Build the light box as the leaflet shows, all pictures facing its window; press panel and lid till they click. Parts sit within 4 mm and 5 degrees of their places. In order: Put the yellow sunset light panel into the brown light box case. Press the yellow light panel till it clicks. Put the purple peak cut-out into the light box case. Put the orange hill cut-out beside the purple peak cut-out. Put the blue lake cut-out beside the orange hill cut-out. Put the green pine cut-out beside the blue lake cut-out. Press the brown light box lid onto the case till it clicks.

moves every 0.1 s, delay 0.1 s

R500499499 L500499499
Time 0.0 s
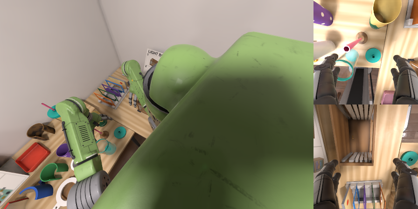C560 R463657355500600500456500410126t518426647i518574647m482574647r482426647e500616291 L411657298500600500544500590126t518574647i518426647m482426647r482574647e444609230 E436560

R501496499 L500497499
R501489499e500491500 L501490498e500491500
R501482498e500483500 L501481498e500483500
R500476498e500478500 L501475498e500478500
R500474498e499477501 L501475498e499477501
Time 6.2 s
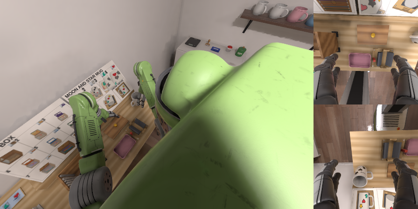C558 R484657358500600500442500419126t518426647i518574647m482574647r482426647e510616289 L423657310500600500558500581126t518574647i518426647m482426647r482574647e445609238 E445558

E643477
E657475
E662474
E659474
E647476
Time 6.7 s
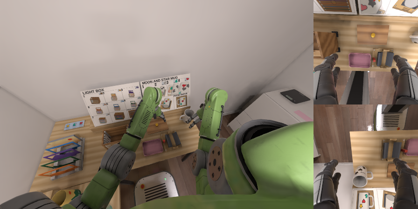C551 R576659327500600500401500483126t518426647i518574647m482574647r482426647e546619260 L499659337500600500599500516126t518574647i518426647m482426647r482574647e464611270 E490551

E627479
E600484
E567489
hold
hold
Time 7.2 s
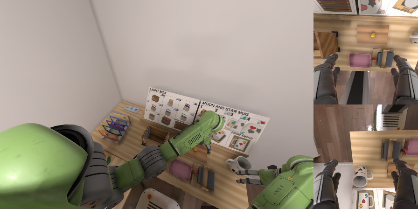C546 R616661265500600500409500541126t518426647i518574647m482574647r482426647e554621226 L558661315500600500591500459126t518574647i518426647m482426647r482574647e491613280 E524545

hold
hold
hold
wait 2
L488500506500496500500t500495500i500505500m500505500r500495500
L477501514500492500500t500489500i500511500m500511500r500489500
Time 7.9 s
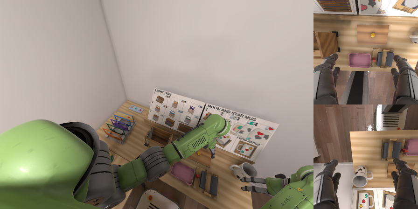C545 R617661262500600500410500544126t518426647i518574647m482574647r482426647e554621224 L560661314500600500590500457126t518574647i518426647m482426647r482574647e492613280 E526545

L466501522500489500500t500488500i500512500m500512500r500488500
L458502526500487500500t500491500i500511500m500511500r500489500
L454502529500485500500t500494500i500511500m500511500r500489500
L453502529500484500500t500495500i500511500m500511500r500489500
L454502529500484501500t500495500i500511500m500511500r500489500
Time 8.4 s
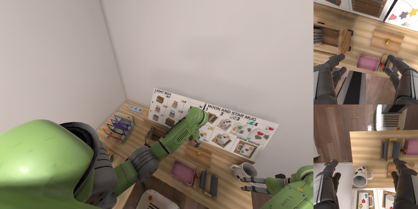C545 R618661261500600500410500544126t518426647i518574647m482574647r482426647e554621224 L541663327501600500598499479098t518558647i518445647m482445647r482555647e482616281 E526545

L454503530500485501500t500493500i500511500m500511500r500489500
L454502530500485501500t500492500i500511500m500511500r500489500
L454502530501484501500t500491500i500511500m500511500r500488500
L454503530501484501500t500491500i500512500m500512500r500488500
L453503530500484501500t500491500i500512500m500512500r500488500
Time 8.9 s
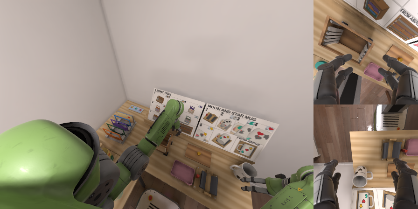C545 R618661262500600500410500544126t518426647i518574647m482574647r482426647e554621224 L516664343500600500600500508069t518546647i518461647m482461647r482538647e472618282 E526545

L453503529500484501500t500492500i500512500m500512500r500488500
L454502529501485500500t500490500i500506500m500506500r500494500
L455502529501485500500t500488500i500506500m500506500r500495500
L454502530500484501500t500488500
L454502530500484501500t500496499i500509498m500509498r500491498
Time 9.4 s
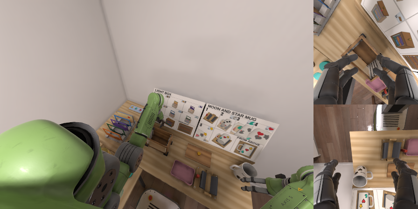C545 R618661261500600500410500544126t518426647i518574647m482574647r482426647e554621224 L492666359501600499593499537040t518530647i518474647m482474647r482526647e466619288 E526545

L454502529501485501500t500486495i500522492m500522492r500477492
L454502529501485501500t500496499i500503499m500503499r500496499
L454502529501484501500t500500501i500492502m500492502r500508502
L454502529501484501500r500513504
L454502529501484500500
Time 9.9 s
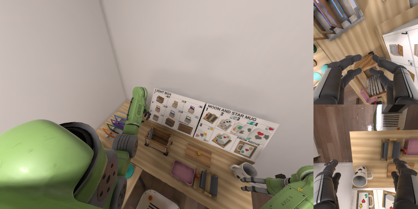C545 R618661261500600500410500544126t518426647i518574647m482574647r482426647e554621224 L468667375500600499578500562026t518523646i518480646m482480646r482519646e460618299 E526545

L455502529501485500500
L455502529501485501500
L455501530501484501500
L455501530501484501500
L457502528501481501500
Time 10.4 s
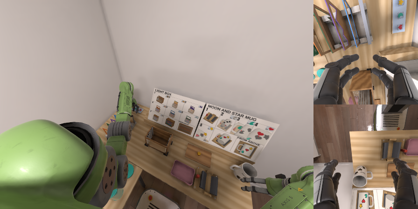C545 R618661261500600500410500544126t518426647i518574647m482574647r482426647e554621224 L443669392500600499557501582032t518524646i518476646m482476646r482524647e451614314 E526545

L459506526502479501500
L465517522502486500500
L473527518
L485528511
L495522504
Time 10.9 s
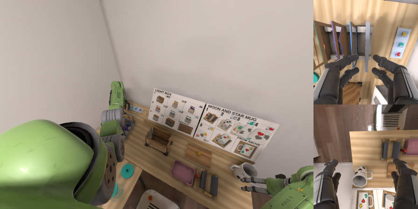C545 R618661261500600500410500544126t518426647i518574647m482574647r482426647e555621223 L425678404501600499537501593032t518524646i518476646m482476646r482524647e441608328 E526545

L501512500
hold
L502499498
hold
L501501499t500498500i500502500m500502500r500497500
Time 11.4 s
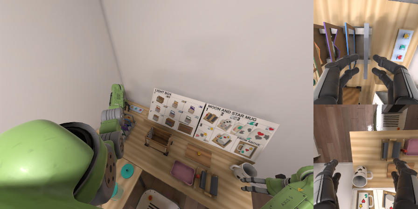C545 R618661261500600500410500544126t518426647i518574647m482574647r482426647e554621223 L424682404500600500537500593032t518524646i518476646m482476646r482524647e440608330 E526545

L501507499t500495500i500505500m500505500r500495500
L501513499r500495500
L500514499500500501500t500495500i500505500m500505500r500495500
L500512499t500495500i500505500m500505500r500495500
L501507498t500495500i500505500m500505500r500495500
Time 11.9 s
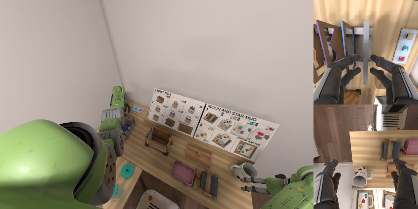C545 R618661261500600500410500544126t518426647i518574647m482574647r482426647e554621223 L424688405500600499537501593020t518518646i518481646m482481646r482518647e440609331 E526545

Lt500495500i500505500m500505500r500495500
Lt500495500i500505500m500505500r500495500
Lt500495500i500505500m500505500r500495500
Lt500501500i500501500m500501500r500497500
Lt500495498i500508497m500507497r500492497
Lt500490495i500515493m500515493r500485493
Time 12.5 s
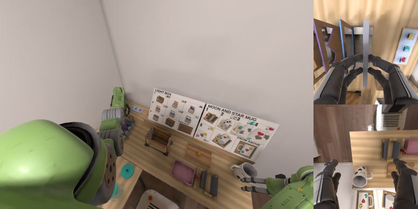C545 R618661261500600500410500544126t518426647i518574647m482574647r482426647e554621223 L424689405499600500537500593010t518513647i518487647m482487647r482512647e441609331 E526545

Lt500486493i500520490m500520490r500480489
Lt500487494m500519491r500481490
hold
Lr500482491
hold
L501497498
hold
L501497498
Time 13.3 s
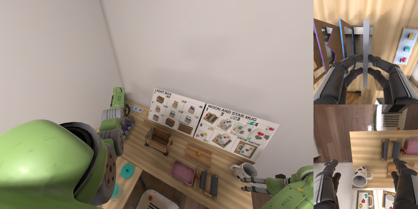C545 R618661261500600500410500544126t518426647i518574647m482574647r482426647e554621223 L424689404500600500537500593007t518511646i518488646m482488646r482511646e441609331 E526545

hold
hold
hold
L500486498
L500472498
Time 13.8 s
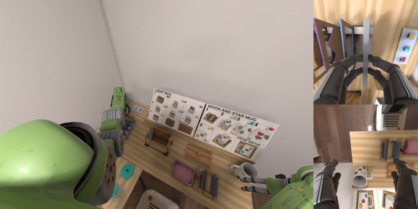C545 R618661261500600500410500544126t518426647i518574647m482574647r482426647e554621223 L424689404500600500537501593007t518511646i518488646m482488646r482511646e441610330 E526545

L500458498
L501449497
L503443497
L507445495
L518453488
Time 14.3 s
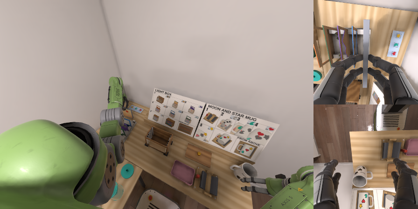C545 R618661261500600500410500544126t518426647i518574647m482574647r482426647e554621223 L425664404499600501537499593007t518511646i518488646m482488646r482511646e441606328 E526545

L531463480499501500500
L541478473
L547491470499501500500
Re501501501 L549498469498502500500e522506474
L549499470
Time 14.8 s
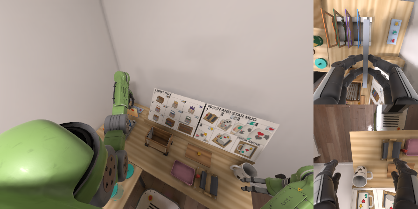C545 R618661261500600500410500544126t518426647i518574647m482574647r482426647e554621223 L443652392499600501538499592007t518511646i518488646m482488646r482511646e450606318 E526545

L548500470499501500500
L548502470499501499500
L548501470499501499500
L548500470499502500500
L548500469
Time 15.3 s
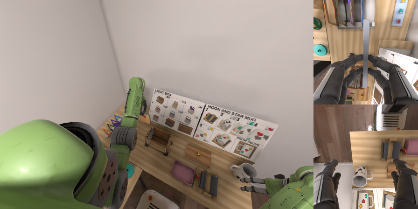C545 R618662261500600500410500544126t518426647i518574647m482574647r482426647e554622224 L469653377499600501540500591007t518511646i518488646m482488646r482511646e460611304 E526545

L548500469
L548500470499501500500
L548500470499502499500
L546501471
L542501473499501500500
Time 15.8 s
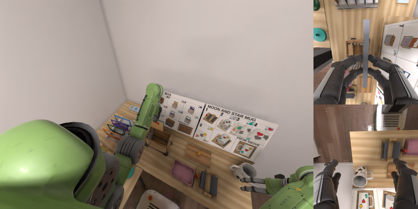C545 R618662261500600500410500544126t518426647i518574647m482574647r482426647e554622224 L494653362499600501543500590007t518511646i518488646m482488646r482511646e467614294 E526545

L531504479499501500500
L519506487
L508505494
hold
hold
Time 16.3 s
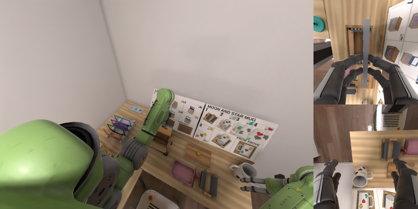C545 R617662261500600500410500544126t518426647i518574647m482574647r482426647e554622224 L506656354499600500544501590007t518511646i518488646m482488646r482511646e471616290 E526545

L499499499
hold
hold
L499500499
hold
hold
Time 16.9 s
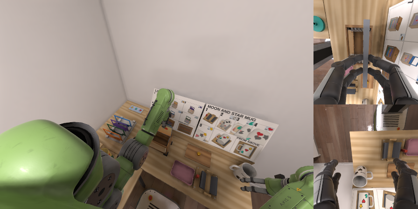C545 R618662261500600500410500544126t518426647i518574647m482574647r482426647e554622224 L506656354499600500544501590007t518511646i518488646m482488646r482511646e471616290 E526545

hold
L499500500
L499502500
L499504500
L499505500
L499504499
L499504499
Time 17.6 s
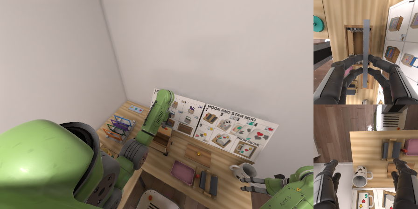C545 R618662261500600500410500544126t518426647i518574647m482574647r482426647e554622224 L506658355499600500544501590007t518511646i518488646m482488646r482511646e471618290 E526545

L499505499
L499504499
L499504499
L499505499
L499503499
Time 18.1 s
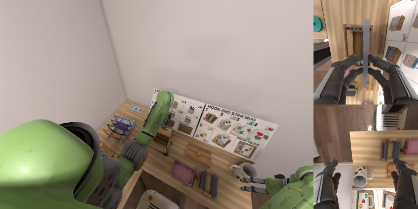C545 R618662261500600500410500544126t518426647i518574647m482574647r482426647e554622224 L506660354499600500544501590007t518511646i518488646m482488646r482511646e471619290 E526545

hold
hold
L499510499
L499521499
L499528499
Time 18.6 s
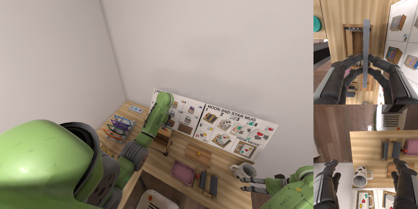C545 R618662261500600500410500544126t518426647i518574647m482574647r482426647e554622224 L506663355499600500544501590007t518511646i518488646m482488646r482511646e471621289 E526545

L499530499
L499532499
L500531499
L499527499
L499520499
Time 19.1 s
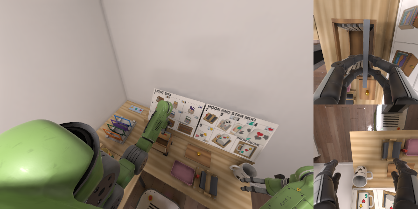C545 R618662261500600500410500544126t518426647i518574647m482574647r482426647e554622224 L506680354499600499544501590007t518511646i518488646m482488646r482511646e470630288 E526545

L499510499
hold
hold
hold
Lt500494497i500510496m500510496r500491496
